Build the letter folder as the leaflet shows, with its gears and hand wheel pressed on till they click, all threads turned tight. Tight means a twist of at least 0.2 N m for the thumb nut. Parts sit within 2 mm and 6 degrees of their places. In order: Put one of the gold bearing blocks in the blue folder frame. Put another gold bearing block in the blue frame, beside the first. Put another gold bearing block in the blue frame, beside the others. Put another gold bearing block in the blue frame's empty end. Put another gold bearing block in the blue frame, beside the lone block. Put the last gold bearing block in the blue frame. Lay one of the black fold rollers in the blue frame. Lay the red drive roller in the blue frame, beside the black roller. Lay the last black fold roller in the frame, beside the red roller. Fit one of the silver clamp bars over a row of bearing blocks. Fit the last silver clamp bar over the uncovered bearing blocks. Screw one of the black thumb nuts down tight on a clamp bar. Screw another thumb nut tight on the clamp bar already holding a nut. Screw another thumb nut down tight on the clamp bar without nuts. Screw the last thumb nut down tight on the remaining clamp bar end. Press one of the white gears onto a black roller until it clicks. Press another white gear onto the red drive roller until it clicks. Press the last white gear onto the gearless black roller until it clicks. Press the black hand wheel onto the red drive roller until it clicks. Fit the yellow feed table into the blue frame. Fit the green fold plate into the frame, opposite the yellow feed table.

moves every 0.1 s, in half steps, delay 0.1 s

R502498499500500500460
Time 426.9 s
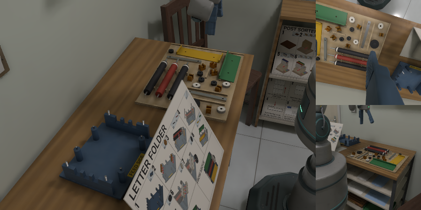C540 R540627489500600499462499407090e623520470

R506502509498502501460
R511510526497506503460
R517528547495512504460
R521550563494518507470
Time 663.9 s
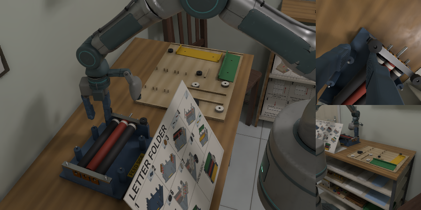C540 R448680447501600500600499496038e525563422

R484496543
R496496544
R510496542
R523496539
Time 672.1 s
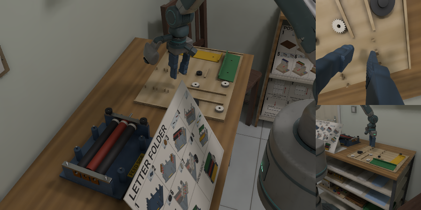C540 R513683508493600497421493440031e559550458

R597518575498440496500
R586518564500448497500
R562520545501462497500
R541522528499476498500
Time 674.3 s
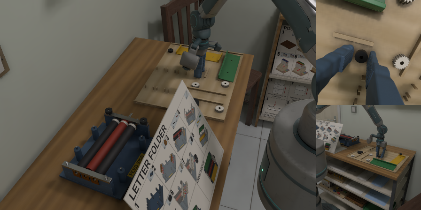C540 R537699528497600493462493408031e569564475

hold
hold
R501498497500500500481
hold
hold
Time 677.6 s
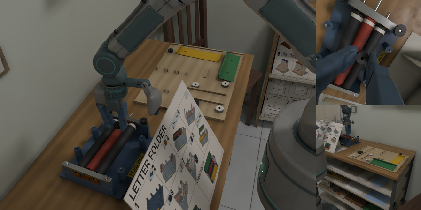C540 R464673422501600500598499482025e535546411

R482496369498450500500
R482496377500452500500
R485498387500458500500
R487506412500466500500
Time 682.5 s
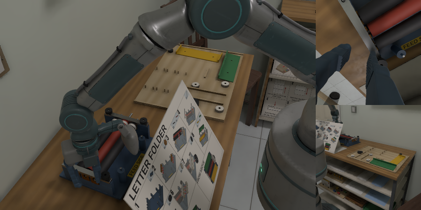C540 R449680384500600500595500531037e525557389

R534494532500500500500
R540496519
R538496506
R528496492
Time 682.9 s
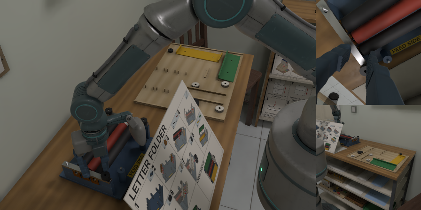C540 R455680390499600500595501531037e527553393

R520494485
R518494472
R518494451
R516496444
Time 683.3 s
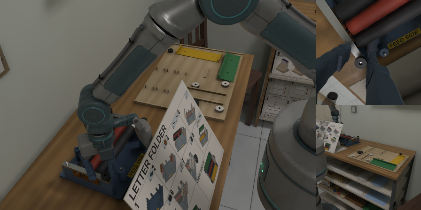C540 R458680387500600500595500531037e528551391

R508496456
R498496474
R489496484
R478496489
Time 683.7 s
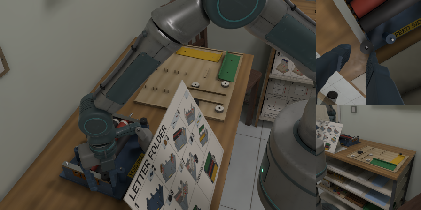C540 R459680379501600501595499531037e529551386

R468496494
R462496507
R460496521
R468496534
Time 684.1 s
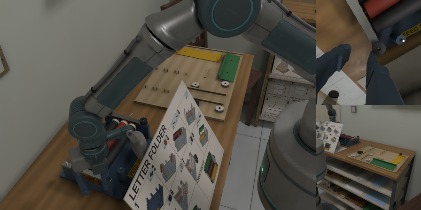C540 R452680378501600500595499531037e526555386

R483496541
R497496541
R510496545
R526496542
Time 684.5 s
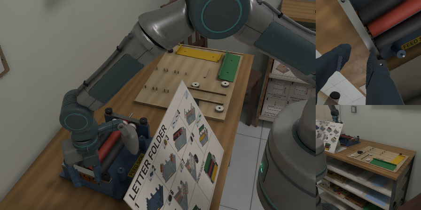C540 R448680384499600500595501531037e525557389

R534496532
R540496519
R538496506
R530496493
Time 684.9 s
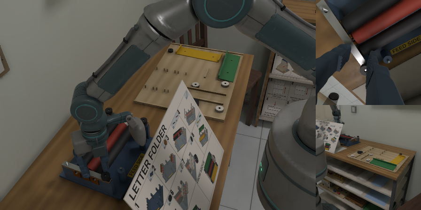C540 R455680390499600500595501531037e527553392

R520496485
R518496472
R519496454
R519496454
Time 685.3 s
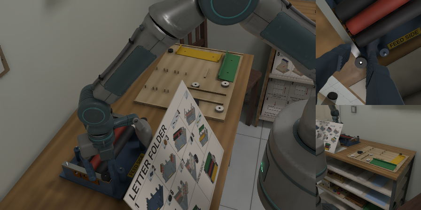C540 R458680387500600500595500531037e528552391

R518496477
R511498506503500491500
R503498524506500475500
R495500522509500471500
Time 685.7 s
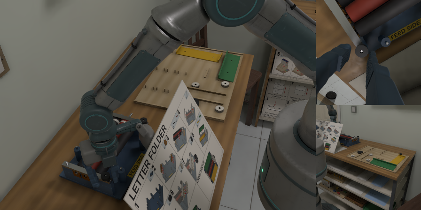C540 R461680383504600502595496531037e529551388

R496498511505500483500
hold
hold
hold
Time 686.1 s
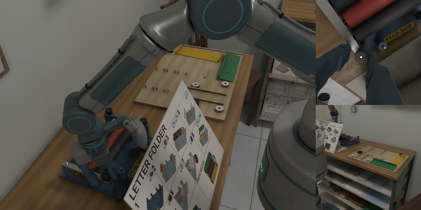C540 R460680385515599505594484531037e525557388

R502498501500500500463
hold
hold
hold
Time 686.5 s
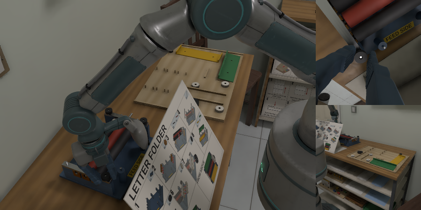C540 R459681385515599505594484531025e524557388

hold
R510496503
R510496503500508500500
R509496496500548500500
R507496489500594500500
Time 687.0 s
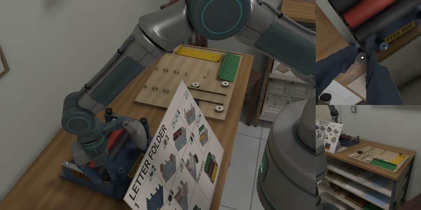C540 R459681384515599503597485519024e524557388

R506496487500620500500
R502496486500626502500
R499496488500626502500
R496496488498626501500
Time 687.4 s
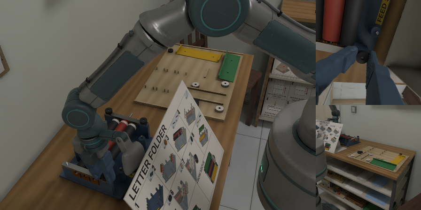C540 R459681382513599493585485449024e525557390

R495496491498626501500
R492496494499626502500
R491496496500624500500
R490496500500626502500
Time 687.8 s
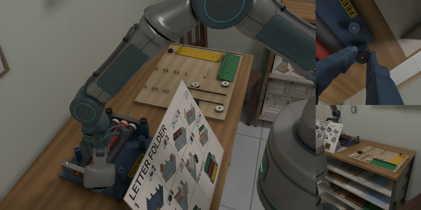C540 R456681380501599485505485401024e527553393

R490496504500626502500
R491496506500626502500
R492496508498622501500
R494496509498620501500
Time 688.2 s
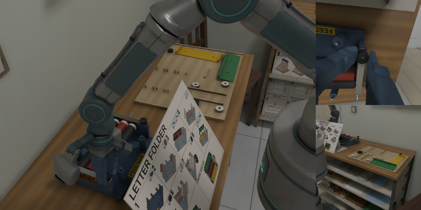C540 R454681381490599489437485424024e529551392

R496496513500618503500
R500496516501616503500
R502496513499588502500
R503498508500544502500
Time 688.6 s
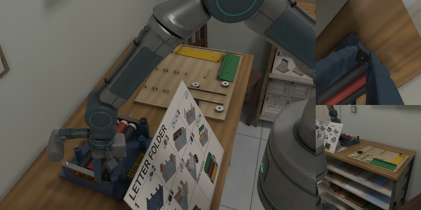C540 R452680384485599500401485497024e530549389

hold
hold
R504498502500508500500
R504498506500546500500
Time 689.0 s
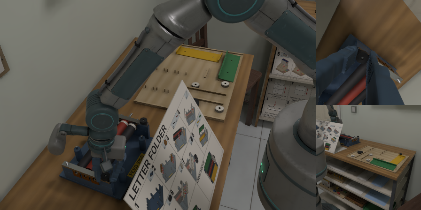C540 R452680384484599501401484502024e530549389

R507498512500588500500
R510498513500612502500
R514500514501616502500
R511500510501586502500
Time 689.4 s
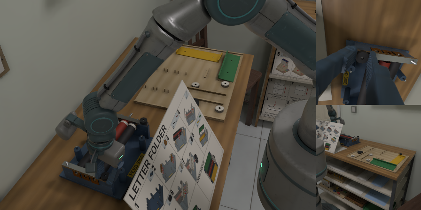C540 R453680386488599510425484564024e530550387

R508500506501544499500
hold
hold
R502500501500502500510
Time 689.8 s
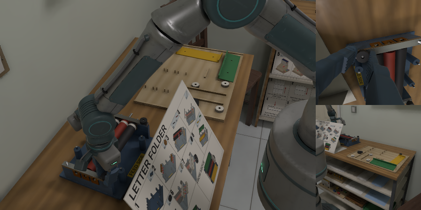C540 R454680387490599513438484577024e529551386

hold
hold
hold
hold
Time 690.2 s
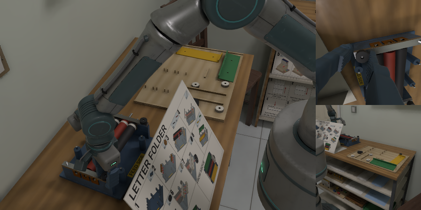C540 R454680387491599513439484578034e529551386

R503490500
R502482501
R500468503
R500460503
R500468503
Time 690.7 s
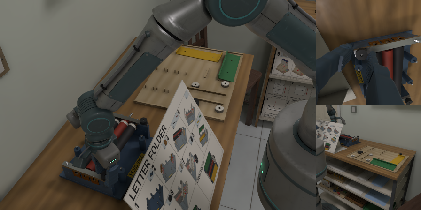C540 R453676387491599513439484577034e531549387

R502484501
hold
hold
hold
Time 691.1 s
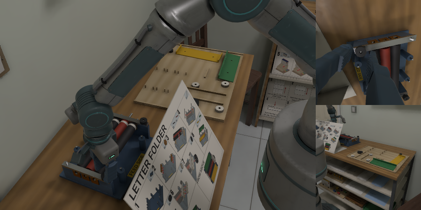C540 R453674387491599513439484577034e532548387

R505484516500490500497
R508474536500476497500
R513474568498456496500
R517486594498440493500
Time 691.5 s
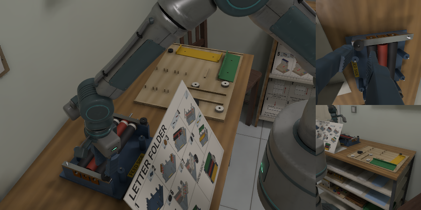C540 R454671394490599511427486567031e534545391

R521494613500426492500
R521496620501420492500
R522496621501418493500
R521496623500418494500
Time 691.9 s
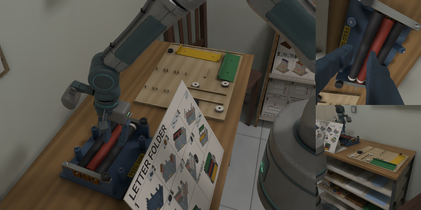C540 R458670417491599505402490520031e535544405

R521498622499418494500
R521498623498418494500
R521498622498418496500
R520498619498418498500
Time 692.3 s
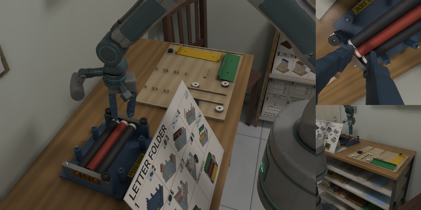C540 R461670439493600500405493470031e536545415

R520498610498424499500
R517498597498434499500
R514498572498450499500
R510498548500464497500
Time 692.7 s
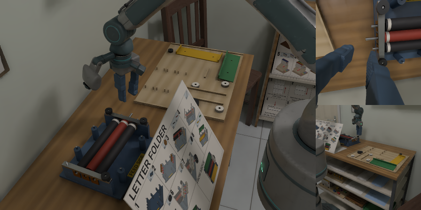C540 R465670460495600495431493428031e538549429

R506498524501482499500
hold
hold
R502496496500500500500
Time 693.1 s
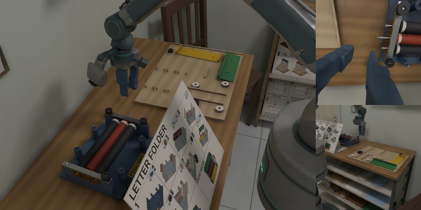C540 R465670465496600494440493420031e538551432

hold
hold
B500497500
B499489500
B497477500
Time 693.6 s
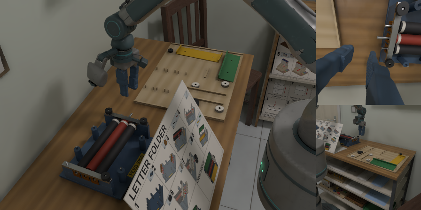C540 R465670465496600494440493420031e538551433

B495464500
B493452500
B492443500
B491437500
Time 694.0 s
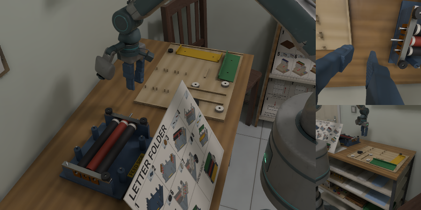C540 R472670476496600495440493420031e544551444

B490433500
B490431500
B491432500
B491436500
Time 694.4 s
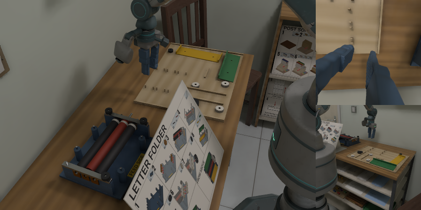C540 R487670502496600494440493420031e561551473

B492443500
B493451500
B495462500
B496474500
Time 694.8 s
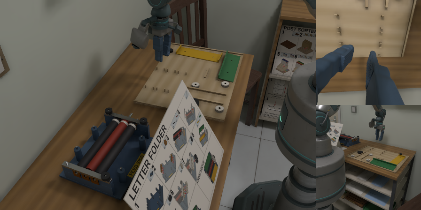C540 R497670520496600494440493420031e569551488

B498487500
hold
hold
hold
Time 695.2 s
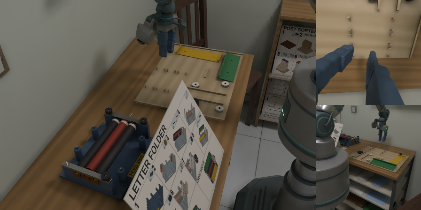C540 R500670526496600494440493420031e573551494

hold
hold
hold
R505496519
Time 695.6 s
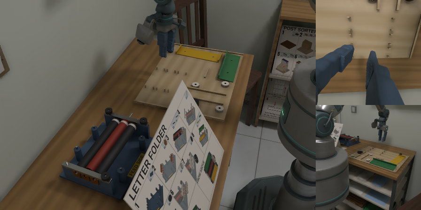C540 R501670526496600494440493420031e573551494

R509498544
R515512575
R516526593
R519538609
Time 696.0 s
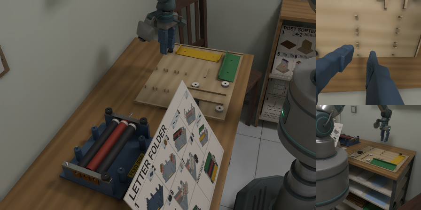C540 R502672536496600494440493420031e573556501

R519542617
R520544618
R521542615
R518540605
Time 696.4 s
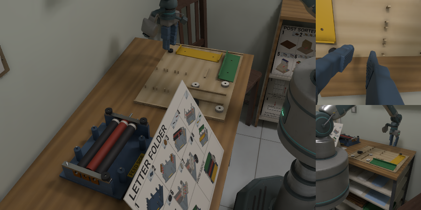C540 R506681560496600494440492420031e573570515

R516540589
R511536563
R507530538
R504516515
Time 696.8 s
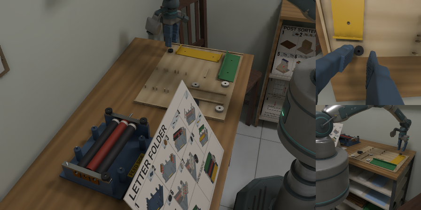C540 R508689577496600493440492420031e574582523

R502504503
hold
hold
hold
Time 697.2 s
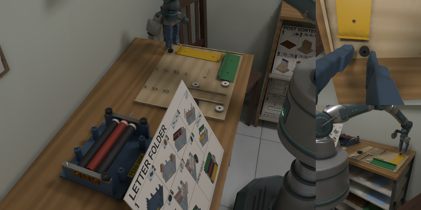C540 R509690578495600494440493420031e574583523

hold
hold
R501496494
R499496493
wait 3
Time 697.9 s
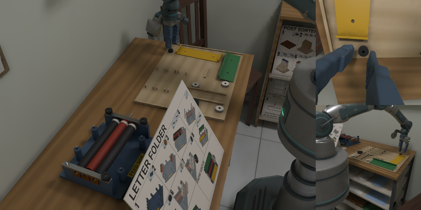C540 R508690578495600494440493420031e574583523

R501498494
R498502491500502500500
R498516491
R501530494
R502536496
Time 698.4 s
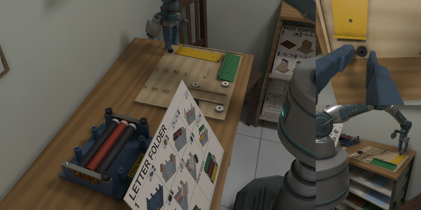C540 R508693577496600494439493421031e573585523

R502532499
R502516499
hold
R500496497
